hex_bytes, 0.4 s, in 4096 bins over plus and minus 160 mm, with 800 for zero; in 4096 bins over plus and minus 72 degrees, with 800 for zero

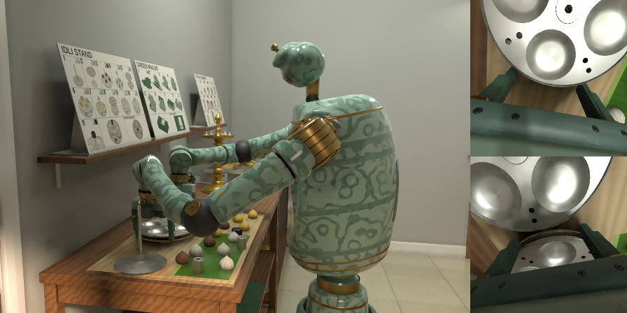R -199 406 1368, -4 99 -15, 98 1 -20, 96. L -241 406 1180, 3 99 16, 98 0 -20, 96. Base. Camera 448, 0 14 99, 100 -1 0

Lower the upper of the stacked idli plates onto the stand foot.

7C28606BF80080080022083885F6BC800800800233800800800
